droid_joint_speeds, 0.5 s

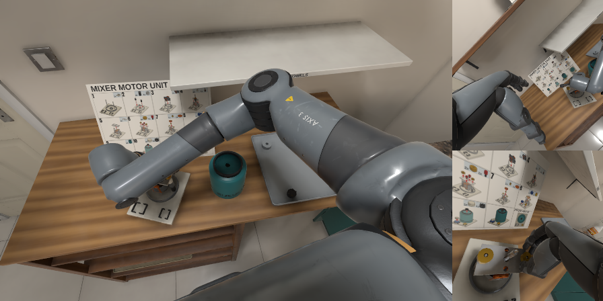R joints 80 16 -95 94 63 -103 158, 492 44 1029, 0 0 -100, 49 -87 0, 25, tips 14 25 123, 25 67 124, 6 65 123, -13 40 61. L joints 16 88 43 124 109 -104 25, 391 329 1486, 0 1 -100, -94 34 0, 96, tips 17 13 122, 29 -106 123, 6 -107 125, -18 -107 121. Torso joints 844. Base. Head -20 54. Camera 120 -24 1590, 56 -20 -80, -34 -94 0

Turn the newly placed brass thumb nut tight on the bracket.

[0.22, 0.62, -0.48, 0.65, -0.97, 1.18, -1.32, 0.74, 0.004, 0.003, 0.000, -0.001, -0.015, 0.000, 0.000, -0.011, 0.002, 0.000, 0.000, 0.010, 0.03, 0.05, -0.02, -0.05, 0.03, 0.01, -0.01, 0.00, 0.000, 0.000, 0.000, 0.000, 0.000, 0.000, 0.000, 0.000, 0.000, 0.000, 0.000, 0.000, -0.015, 0.000, 0.000, 0.000, 0.00, 0.00]
